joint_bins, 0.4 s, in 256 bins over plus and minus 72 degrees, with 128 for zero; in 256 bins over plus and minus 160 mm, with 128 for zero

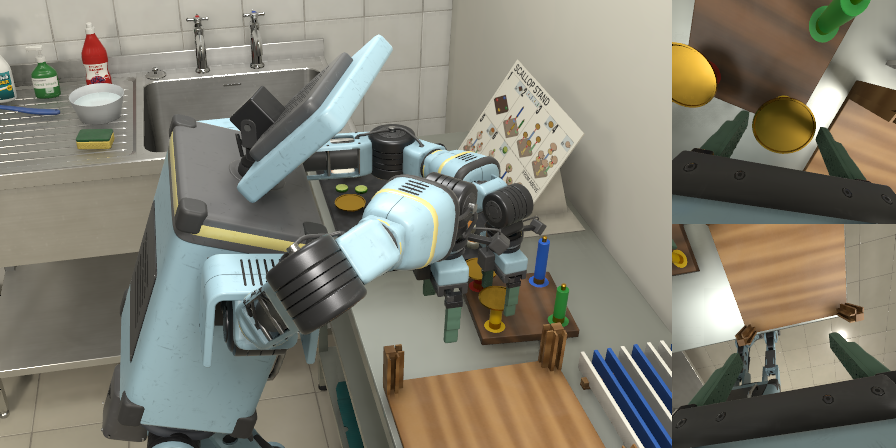R joints 12 134 32 124 136 -80 46, 334 -274 1190, 0 0 -100, 0 -100 0, 110. L joints 110 3 -87 69 89 -93 -107, 534 -29 1001, 0 0 -100, 13 -99 0, 86. Torso joints 457. Base. Camera -22 -1336 2092, 15 82 -55, 98 -19 -1

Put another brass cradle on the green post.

128 128 128 128 128 128 128 255 130 147 133 154 131 122 136 206 128 128 128 128
